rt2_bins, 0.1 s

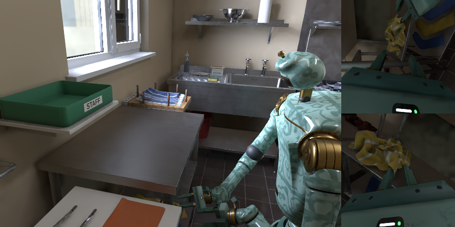R 573 -56 585, 94 30 -19, 34 -70 63, 31. L 449 72 630, 92 -14 -38, -37 5 -93, 60. Base. Camera 404 932 1413, 21 -92 -34, -97 -24 3

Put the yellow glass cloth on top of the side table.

0 132 129 127 128 128 128 183 128 128 128 128 128 128 116 128 128 128
